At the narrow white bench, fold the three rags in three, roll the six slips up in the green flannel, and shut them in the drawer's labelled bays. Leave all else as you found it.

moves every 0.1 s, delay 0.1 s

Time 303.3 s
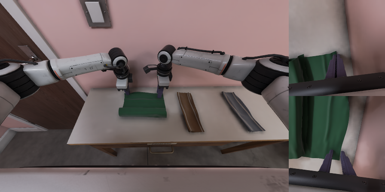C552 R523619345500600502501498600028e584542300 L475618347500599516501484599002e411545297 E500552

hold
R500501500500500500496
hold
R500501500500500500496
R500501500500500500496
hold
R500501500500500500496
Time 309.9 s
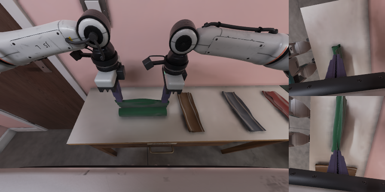C552 R523592313500600500501500600003e596529295 L473587311500600501501499600002e401531293 E500552

R501503491502500500500 L500504488
R501503491502500500500 L500504488501500501500
R501504491 L499505488501500501500
R500505492501500499500 L499506489502500500500
R500506493 L499507490
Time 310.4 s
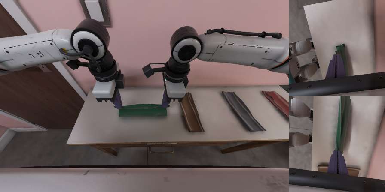C552 R523593308500600503501497600003e598530294 L473589304500600503501497600002e399532292 E500552

R500506493502500500500 L499508491501500500500
R501507493 L499508491501500501500
R501507493501500500500 L499508491501500501500
R501507493501500499500 L499509491501500501500
R501509493502500499500 L499512491502500500500
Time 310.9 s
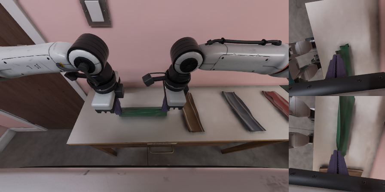C552 R523596305499600506501494600003e598531294 L473593300500600506501494600002e399533292 E500552

R501511494502501500500 L500515491502500500500
R501512494502501500500 L500516492502500501500
R501512495502500499500e499501501 L499515492502500501500
R501508496 L499509495
R500502498501500500500
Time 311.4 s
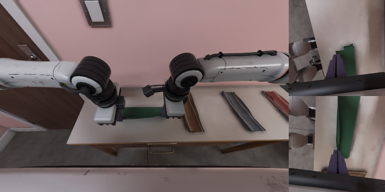C552 R523603301500600510501490600003e598533294 L473601295500599510501490599002e398537292 E500552

R501501500
hold
hold
R501505500 L499507499
R501510499 L499513498
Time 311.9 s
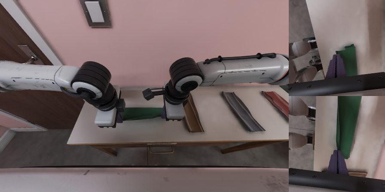C552 R523603301499599510501490599003e599534294 L473602295500599510501490599002e398538292 E500552

R501512499 L499515498
R501511499 L499515499
R501510500 L499514500
R501509502 L499512501
R501509503 L499512502
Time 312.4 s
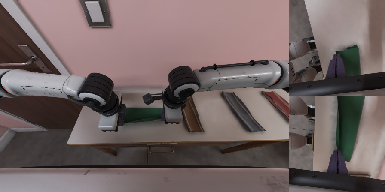C552 R523609300499599510501490599003e599537294 L473610294500599510501490599002e398542291 E500552

R501508503 L499512503
R501507504 L499511504
R501507505 L498509505
R501507505 L499509506
R501506504 L499509506
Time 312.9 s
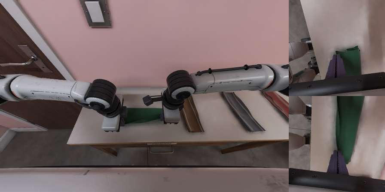C552 R523613302499599510501490599003e599539294 L473615296500599510501490599002e398545291 E500552

R500504503
hold
L499501500
hold
R501500501500500499512 L499501500500500500512
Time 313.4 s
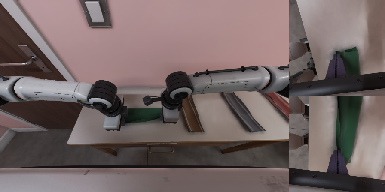C552 R523614303499599510501490599003e598540294 L473617297500599510501490599002e398546291 E500552

hold
hold
hold
hold
hold
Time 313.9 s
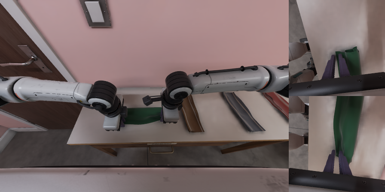C552 R523614303500599510501490599015e598540294 L473617297500599510501490599014e398546290 E500552

hold
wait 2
R500507497498500500500 L500501499498500500500
R500512494496500500500 L500502496496500500500
R500509488495500500500 L501502492495500500500
R500503483496500500500 L501501488495500500500
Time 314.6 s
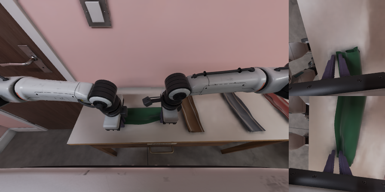C552 R523617301500600506501494600015e598542294 L473618296500600506501494600014e398546290 E500552

R500500481496500500500 L500500486496500500500
R500499482496500500500 L500499486496500500500
R500496487497499500500 L501496490
R499491492 L502491495499499500500
R499488495499498500500 L503489497500498500500e503491504
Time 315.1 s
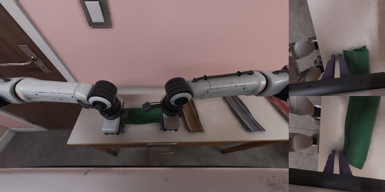C552 R523617293500600500501500600015e598542294 L473617290500600500500500600014e398547290 E500552

R498488496500498500500e499491502 L503489497500498500500
R498488501 L503488502
R497487505 L502486507
R496486507 L502486509
R496486508 L503486509
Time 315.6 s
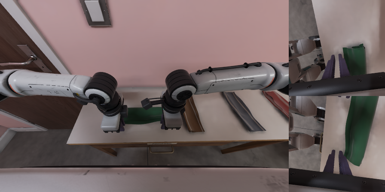C552 R522609293500600500499500600015e597537295 L475609291500600500498500600014e400541292 E500552

R497486508 L503487509
R498488507 L503487508
R498493504 L502492504
R499497502
L500500501
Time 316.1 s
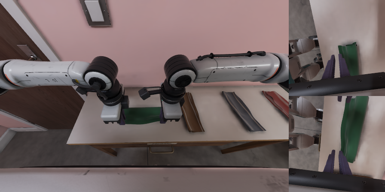C552 R521603296500600500499500600015e596534295 L476603294500600500498500600014e401538293 E500552

hold
hold
B499500504
B497500512
B495500521
